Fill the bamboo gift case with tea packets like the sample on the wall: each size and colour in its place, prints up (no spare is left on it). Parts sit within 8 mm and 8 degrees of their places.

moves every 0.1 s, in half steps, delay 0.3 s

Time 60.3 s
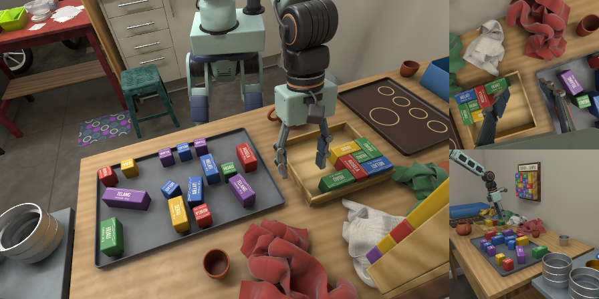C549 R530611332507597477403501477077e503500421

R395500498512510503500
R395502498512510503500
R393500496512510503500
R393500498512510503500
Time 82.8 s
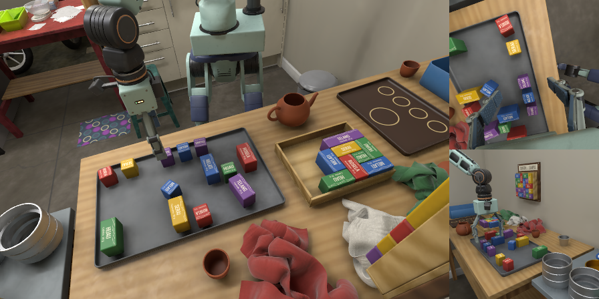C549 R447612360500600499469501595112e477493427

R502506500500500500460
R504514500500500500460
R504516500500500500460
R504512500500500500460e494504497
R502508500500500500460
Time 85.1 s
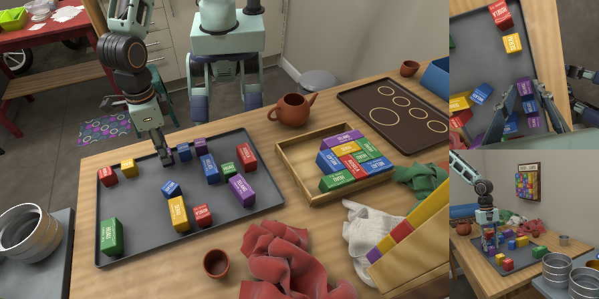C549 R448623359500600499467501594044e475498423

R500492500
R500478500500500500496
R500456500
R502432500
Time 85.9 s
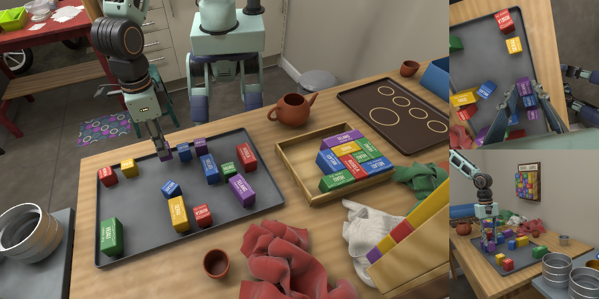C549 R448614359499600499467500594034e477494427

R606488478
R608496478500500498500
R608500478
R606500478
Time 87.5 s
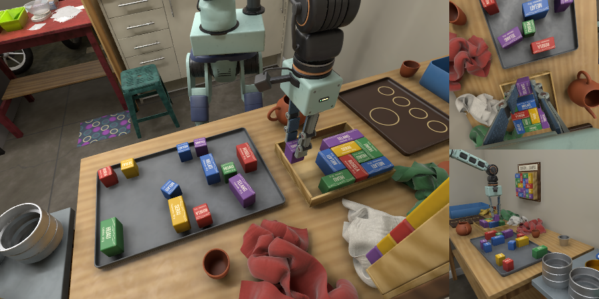C549 R534604341500600500468500595034e514504422

R510516497
R502508500
R500504500
hold
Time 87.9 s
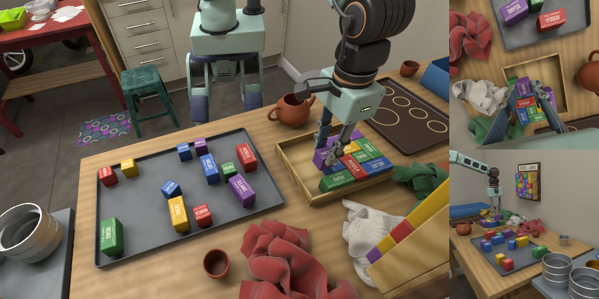C549 R548608338500600500468500595034e521512419

hold
R500500500
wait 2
R502508502500500502500
R502516502
R502522502500502502500
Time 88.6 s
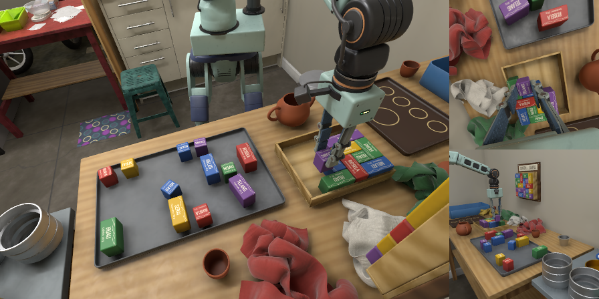C549 R548609338500600499468501595034e521513418

R500524500
R502528498
R504530498
R506526497
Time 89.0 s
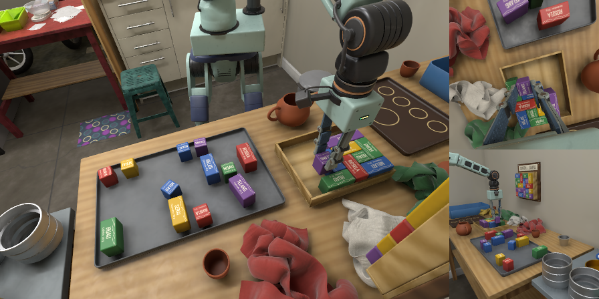C549 R548613339499600500469500595034e522514418

R506518497
R504512500
R502506500
R500502500
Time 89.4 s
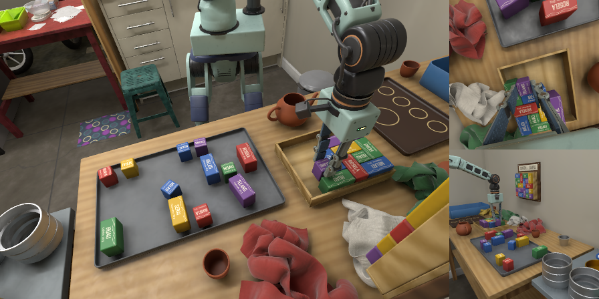C549 R549618338499600500469500595034e523517416

hold
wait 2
R500500500500500500510
hold
hold
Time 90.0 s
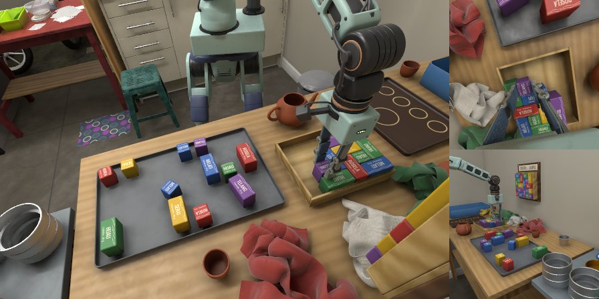C549 R550620338499600500469500595034e523518416

hold
R500492500
R500480500
R487470495498498502500
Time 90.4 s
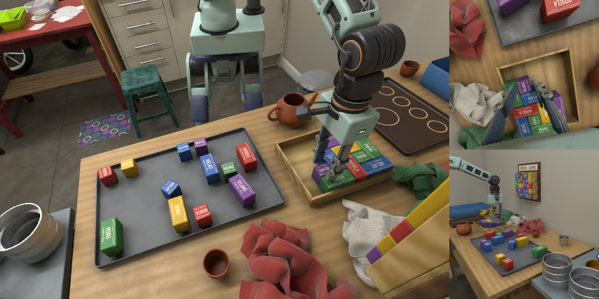C549 R550620338499600500469500595044e523519416

R465466490498498504500
R439472481499500506500
R416480471497498506500
R402490467497498508500
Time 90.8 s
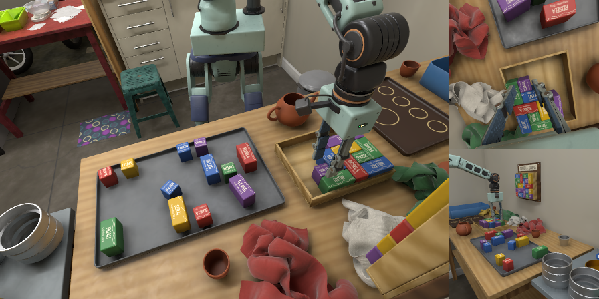C549 R548615337498600499468500595044e523517417

R393496466497498510500
R396500467497498510500
R396500467497498510500
R395500465495498511500
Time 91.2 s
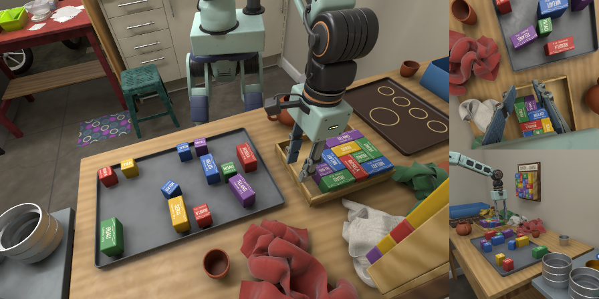C549 R529611331492600497467500594044e517514416

R397500465495498511500
R400500467495498511500
R397502465497498510500
R404506467497498508500
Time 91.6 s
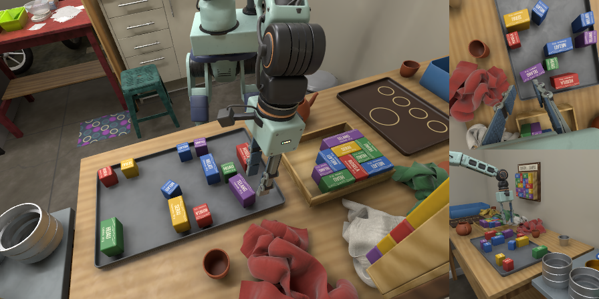C549 R506611324485599494466500594044e510516412

R416510471497498508500
R439510481497498506500
R462512488496500504500
R481510494
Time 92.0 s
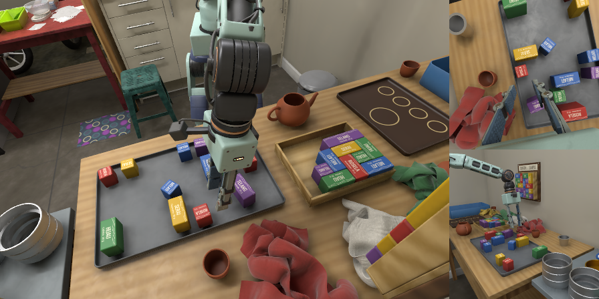C549 R484612317479597492464500593044e502520408

R494506497
hold
R500500500
hold
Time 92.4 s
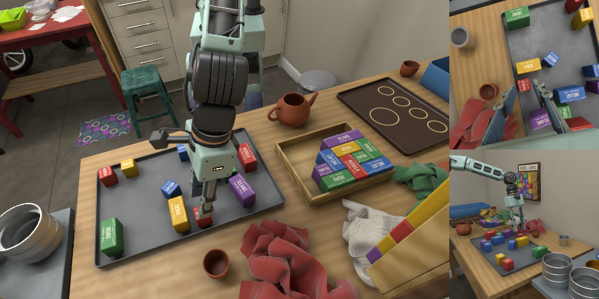C549 R477614315476597490464500593044e499523406

hold
R500508500500498502500
R500518498
R500528498
R500532498
R500530498
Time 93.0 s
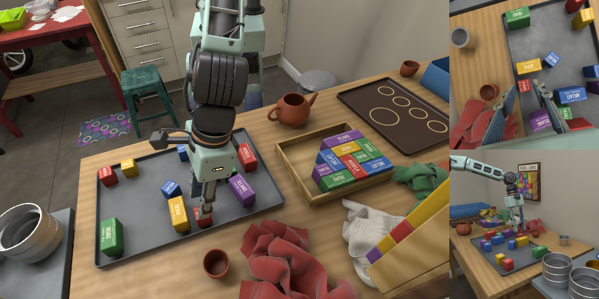C549 R477615315476596490464500593044e499523406

R500524500502500500500
R500512500
R500504500500500500500
hold
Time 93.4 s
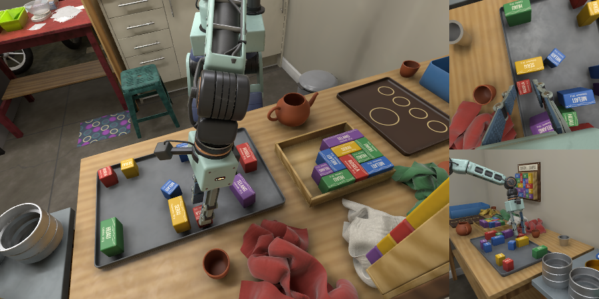C549 R477621314475596490463500593044e499527405

hold
R500500500500500500487
hold
hold
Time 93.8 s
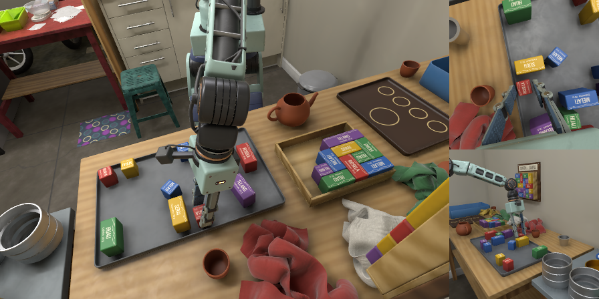C549 R477623314475596491463499593044e499528404

hold
R500492500
R500478500500500500496
R500456500
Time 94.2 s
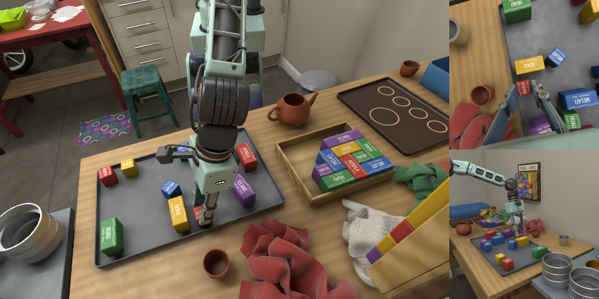C549 R477623314475596491463499593034e499528404

R502432502
R519424512
R546434529
R569456545
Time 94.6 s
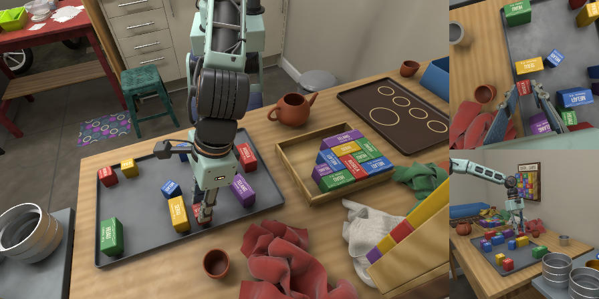C549 R477618314475596491463500593034e499525405

R584474553500502500500
R591488558502504500500
R593494558
R595500560
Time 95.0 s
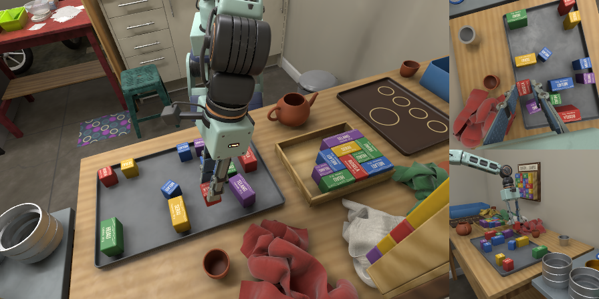C549 R486604320475596490463500593034e504514412

R593500558
R593500558500502500500
R591500558
R591500558502502500500
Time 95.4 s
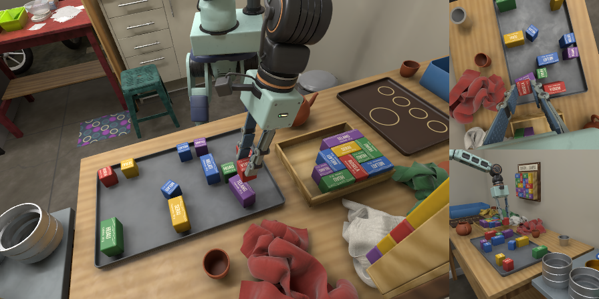C549 R506603332475596491465500594034e514505421

R593500558
R595502558502502500500
R593500558
R593500558500502498500e529494529
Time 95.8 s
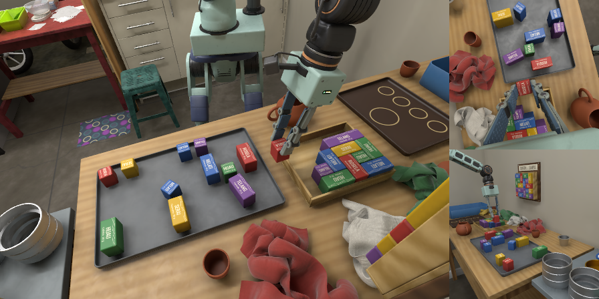C549 R526602345475596491466500594034e524501430

R591500558e527496527
R591502558502502500500
R595506560502502500500
R587514555
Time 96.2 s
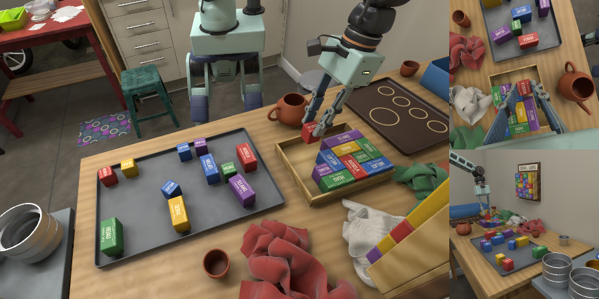C549 R547603358475596491467500594034e532499437

R576520548
R552522532500502500500
R528522517
R509516505
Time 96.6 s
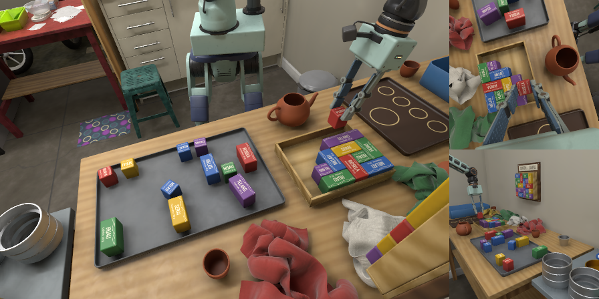C549 R567604370475596492468500595034e540501443

R502508502
R500504500
R500502500
hold
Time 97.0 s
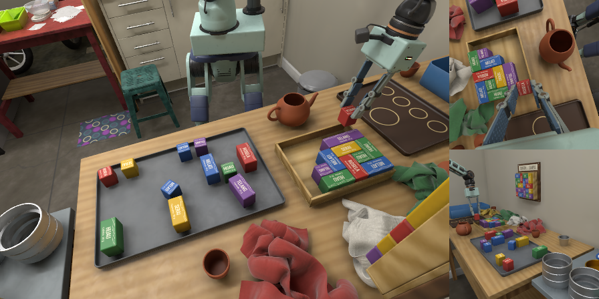C549 R575609375474596492469500595034e544504444

hold
R502506500
R502516500500498500500
R502522500
R500524500
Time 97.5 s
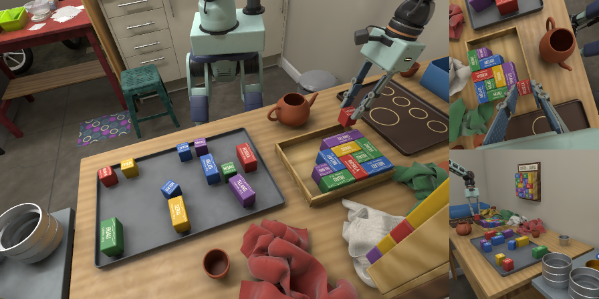C549 R575609375475596492469500595034e544505444

R502526500
R502528500
R504524500
R504518502
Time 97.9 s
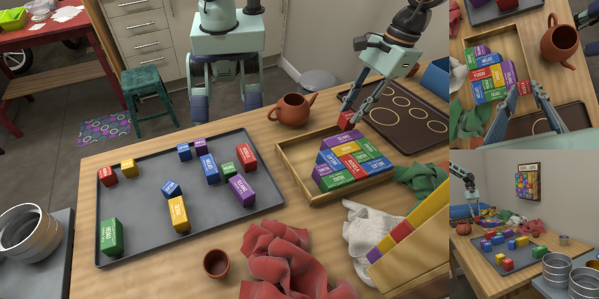C549 R575613375475596492468499595034e545506443

R504510502
R502506500
hold
hold
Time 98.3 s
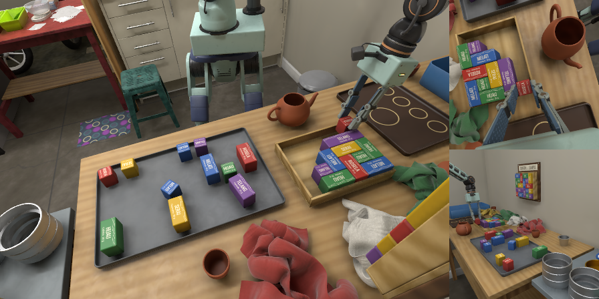C549 R576618375475596492468499595034e547509442

hold
R500500500500500500540
R500500500500500500540
R500500500500500500540
R500500500500500500536
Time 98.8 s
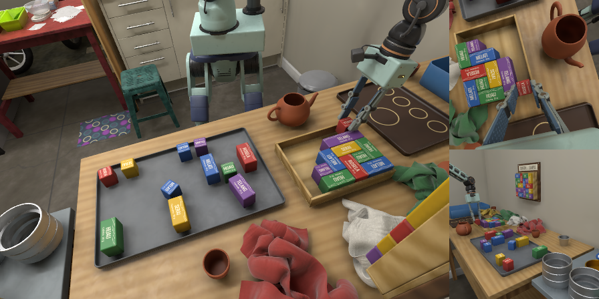C549 R576619375475596492468500595034e547509442

hold
hold
hold
hold
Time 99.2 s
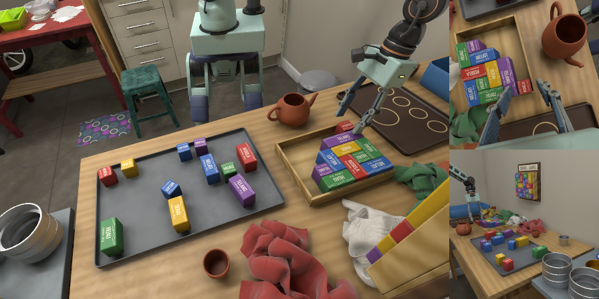C549 R576619375475596492468500595070e547509442

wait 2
R500494500
R500482500
R492472499500500498500
R477468495
R454474487502500498500
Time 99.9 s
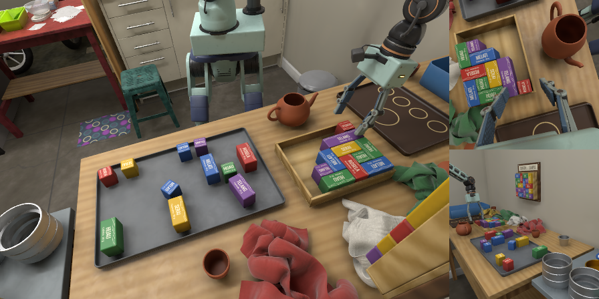C549 R576619375475596492468499595080e547509442

R429482478502500496500
R411490474503500494500
R402494473503500492500
R402498471503500492500
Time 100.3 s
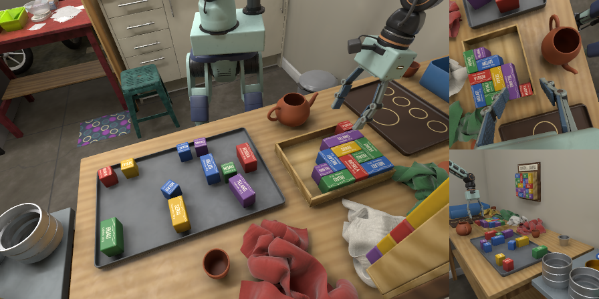C549 R571613374476597492468500595080e543504443

R402498471503500494500
R402500471503500494500
R400500471501500494500
R402500473501500494500
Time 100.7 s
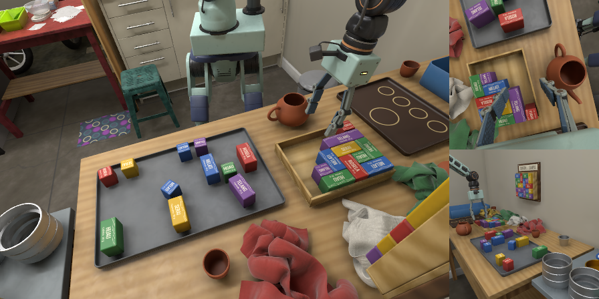C549 R551611368482598494468500595080e531497440

R404500473503500494500
R402500471503502494500
R402500471501502494500
R402500473501500494500
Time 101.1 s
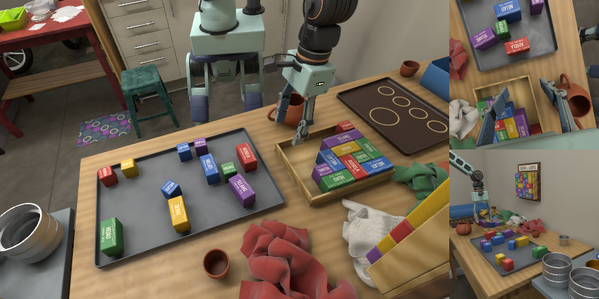C549 R529611362487599496468500595080e519493436

R402500473503500494500
R402502471503500494500
R404504471501500494500
R411506474501500494500
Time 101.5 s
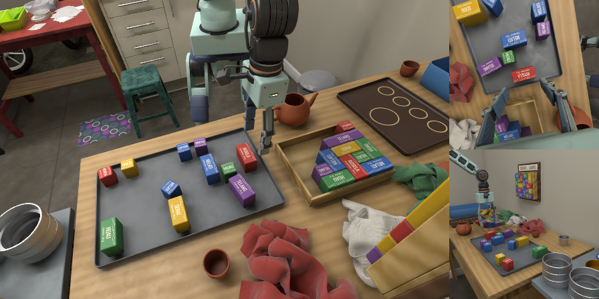C549 R508611356492600498468500595080e507493430

R425510480502500496500
R446514484500500498500
R469514489500500498500
R485510496
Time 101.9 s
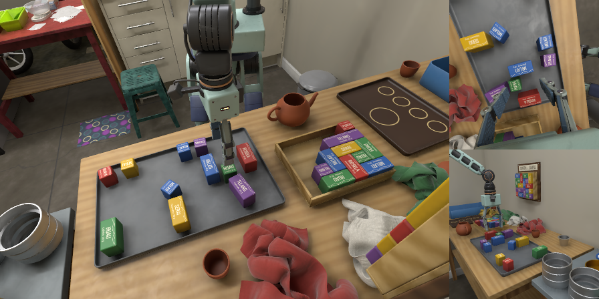C549 R487612350498600500468499595080e495496424

R494504499
R498502500
hold
hold
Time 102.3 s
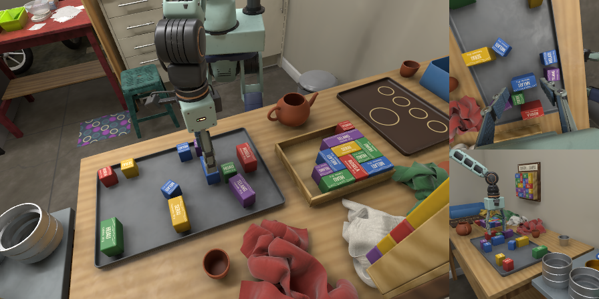C549 R478615347500600500468500595080e491499421

hold
R502508500
R504518500
R504530500
R502534500
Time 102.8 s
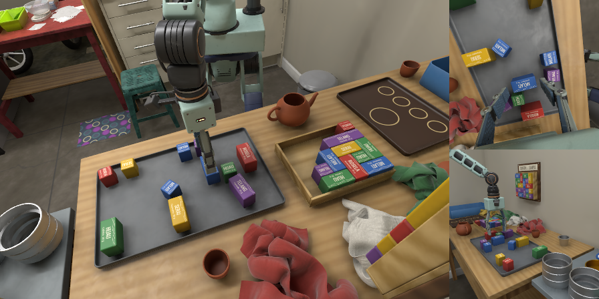C549 R478615347499600500468500595080e491499421

R500530500
R500522500
hold
R500502500
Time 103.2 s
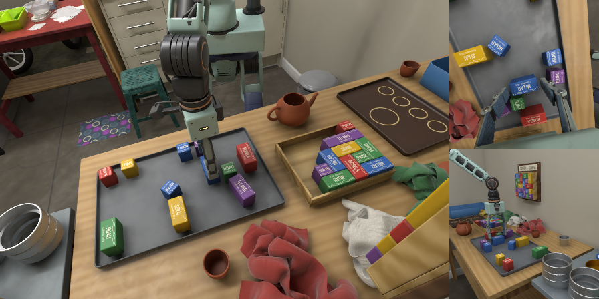C549 R479621347499600500468500595080e491501419

hold
hold
R500500500500500500487
hold
hold
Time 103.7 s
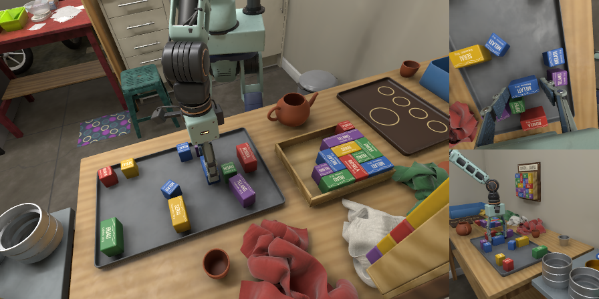C549 R479624347499600500468500595080e491502418

hold
R500494500
R500480500500500500496
R500460500
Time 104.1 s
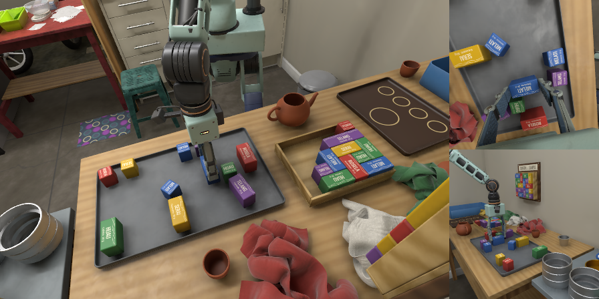C549 R479624347499600500468500595070e491502418

R500436500
R513430505500494500500
R533438510500482500500
R552454514500472500500
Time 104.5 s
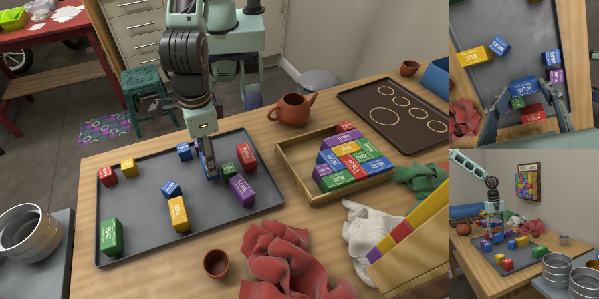C549 R479617348499600500468500595069e491500420

R560472515502468500500
R564484517502466500500
R564492517502464500500
R565494519500464500500
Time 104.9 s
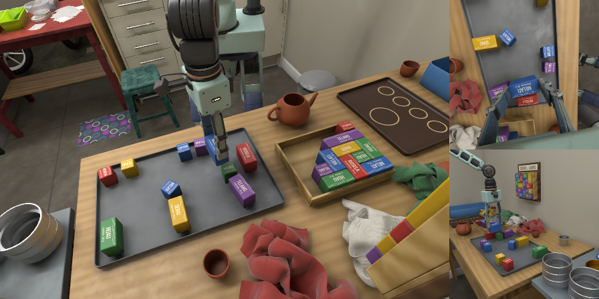C549 R487605350499600499454500589069e493494426

R565498519500464500500
R565500519500466500500
R564500517502466498500
R567500519502464498500
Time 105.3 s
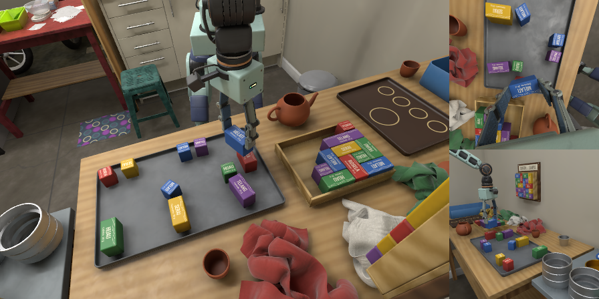C549 R501603354499600500432500573069e497491430

R564500517500466500500
R567500519500464500500
R565498519500464500500
R564500517500466498500
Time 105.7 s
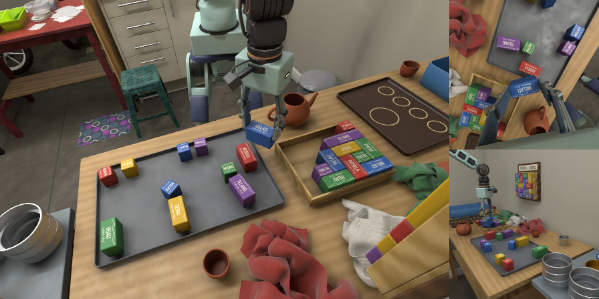C549 R515603357500600500415500553069e500490432

R564500517500466498500
R564500517500464500500
R565500519500464500500
R565502519502466500500
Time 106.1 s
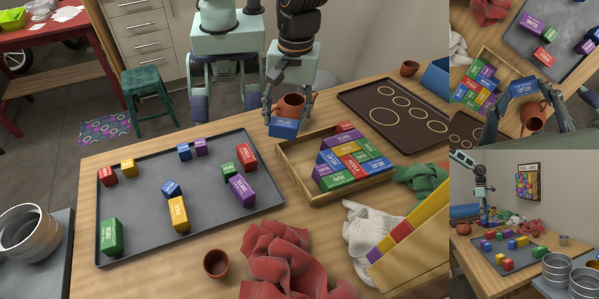C549 R529603361500600500404500528069e504490433

R565504519502466500500
R564506517500464498500
R567508519500464498500
R560512517500468500500
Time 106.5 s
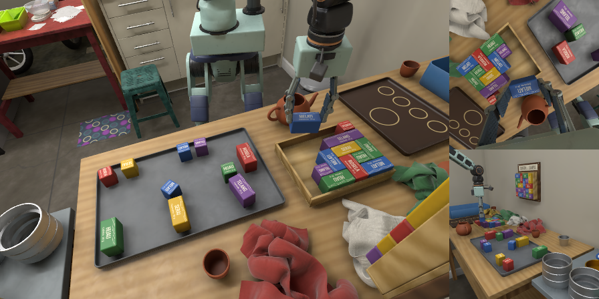C549 R543604365499600501400499502069e508491433

R552516514500472500500
R537518510500480498500
R521518506500490498500
R506514501500496500500
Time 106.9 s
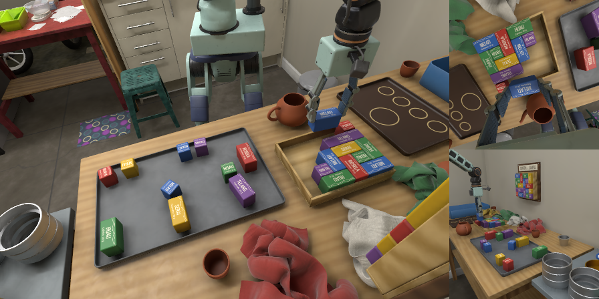C549 R557606369499600500403499476069e513493432

R502508500500498500500
hold
R500500500
hold
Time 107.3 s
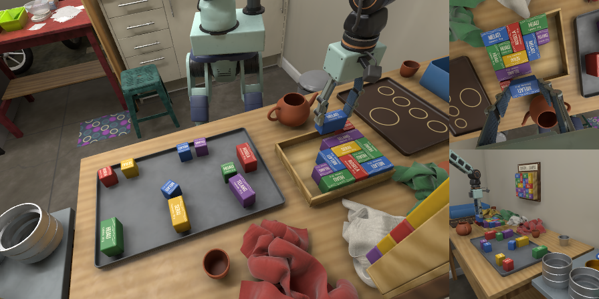C549 R561609370500600501405500469069e516496431

hold
R500506502498500500500
R500514504496498498500
R500520504
R500522502
R502528502
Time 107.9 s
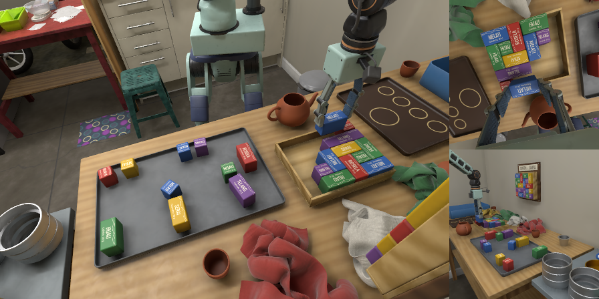C549 R562610370500600499405500468069e516496431

R504530502
R504526502
R502520500
R502512500
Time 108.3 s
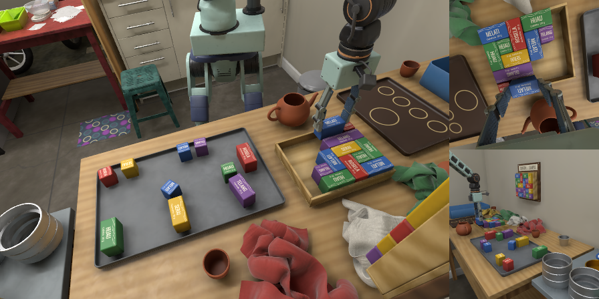C549 R562616371501600499405500468069e517497430

R502508500
hold
hold
hold
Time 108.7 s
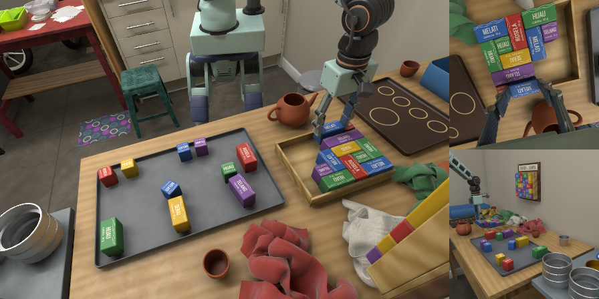C549 R562620371501600499405500468069e518499428

R500500500500500500510
R500500500500500500507
hold
hold
R500492500
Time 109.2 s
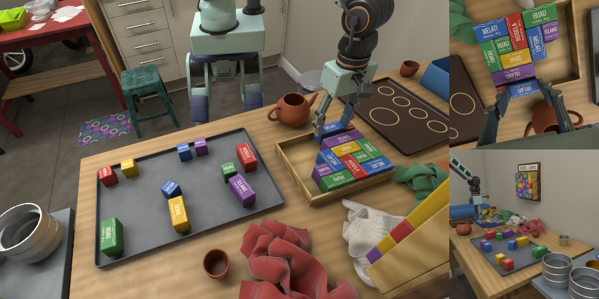C549 R562620371501600499405500468072e518499428

R500480500
R487468493
R466464482
R440468467e459486497
